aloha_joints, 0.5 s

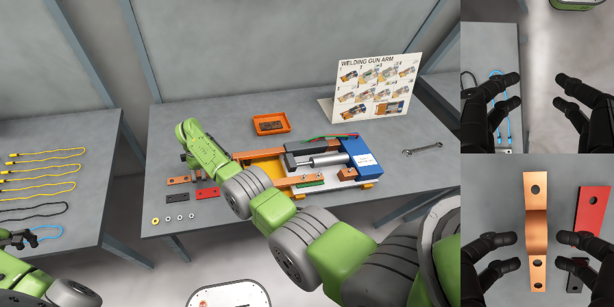R joints -26 36 19 27 150 99 -6, 582 48 31, 0 0 -100, -100 -4 0, 44, tips 19 -30 130, 18 30 131, -18 30 130, -18 -30 130. L joints 57 -17 71 60 62 -150 6, 303 533 165, 0 0 -100, -100 -1 0, 45, tips 19 31 146, 18 -31 146, -18 -31 147, -18 31 146. Torso joints 808. Base. Head -9 54. Camera 105 -9 813, 57 -9 -81, -15 -99 0
[0.987, -0.302, 1.231, 1.050, 1.075, -2.610, 0.099, 0.36, 0.019, 0.031, 0.146, 0.018, -0.031, 0.146, -0.018, -0.031, 0.147, -0.018, 0.031, 0.146, -0.456, 0.633, 0.326, 0.479, 2.611, 1.724, -0.109, 0.35, 0.019, -0.030, 0.130, 0.018, 0.030, 0.131, -0.018, 0.030, 0.130, -0.018, -0.030, 0.130, 0.808, 0.000, 0.000, 0.000, -0.151, 0.949]

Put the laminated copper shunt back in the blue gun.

[0.987, -0.302, 1.224, 1.054, 1.071, -2.605, 0.094, 0.36, 0.019, 0.031, 0.146, 0.018, -0.032, 0.146, -0.018, -0.031, 0.147, -0.018, 0.031, 0.146, -0.455, 0.724, 0.218, 0.379, 2.676, 1.569, -0.044, 0.35, 0.019, -0.030, 0.130, 0.018, 0.029, 0.131, -0.018, 0.029, 0.130, -0.018, -0.030, 0.130, 0.810, 0.000, 0.000, 0.000, -0.151, 0.949]
